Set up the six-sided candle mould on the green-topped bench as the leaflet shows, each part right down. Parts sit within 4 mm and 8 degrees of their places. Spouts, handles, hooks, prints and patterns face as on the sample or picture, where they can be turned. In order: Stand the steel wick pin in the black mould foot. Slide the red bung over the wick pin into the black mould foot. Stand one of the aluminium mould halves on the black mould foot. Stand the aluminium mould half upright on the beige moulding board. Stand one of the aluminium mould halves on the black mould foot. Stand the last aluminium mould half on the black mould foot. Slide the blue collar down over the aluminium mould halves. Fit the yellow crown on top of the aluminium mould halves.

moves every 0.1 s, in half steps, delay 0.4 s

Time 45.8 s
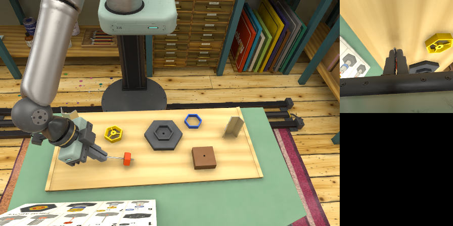C552 R464660331545589502496499600003e452566407

R535476501497500563500e629522525
R537478502499500564500e626544527
R539480502499500564500
R539484502497500563500
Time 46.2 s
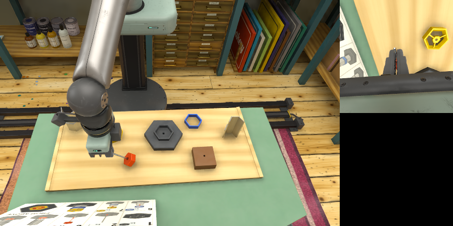C552 R469654331498600500496500600003e478556411

R542488501497500560500
R537492502498500554500
R528496501499500545500
R513500502498500525500
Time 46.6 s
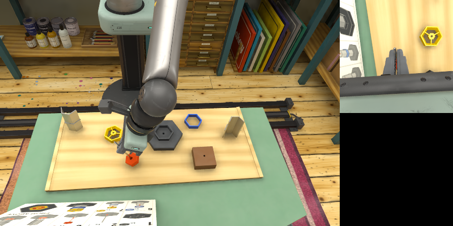C552 R477649332453588499496499600003e504564417

R504500501
R500500500500500500500
R500502500
hold
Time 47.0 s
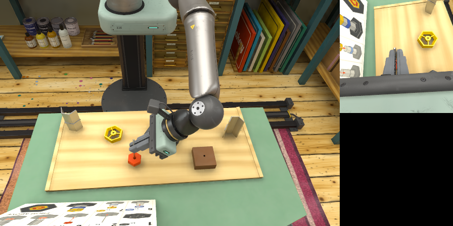C552 R484648332424565497496500600003e516582419

hold
hold
R500478500500494500500
R503456499501486498500
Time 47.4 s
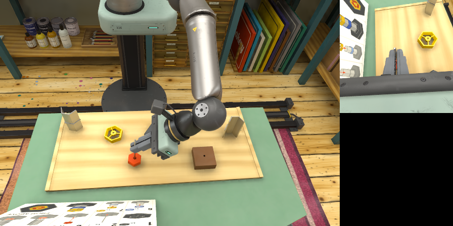C552 R484648332423564497496500600003e517584420

R514442512501474496500
R527446528501462496500
R547464552502458494500
R557486566502458494500
R562496574502460494500
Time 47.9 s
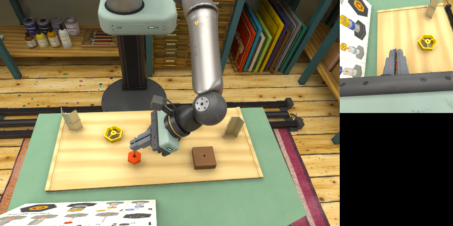C552 R484643332424565493491500600003e519579422

R560500573503464495500
R545512556502474497500
R529526536501486498500
R514534519
